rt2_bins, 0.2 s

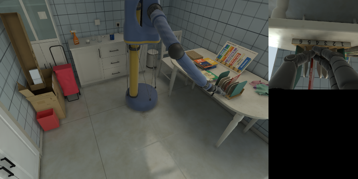R 797 -668 805, 79 38 -48, -44 90 0, 0, tips 0 -4 175, 15 7 177, -15 9 177. Base. Camera -89 -1807 1754, -2 77 -64, 100 3 1

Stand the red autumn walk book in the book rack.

0 104 119 138 126 130 132 224 128 113 130 128 141 129 128 141 129 128 128 128
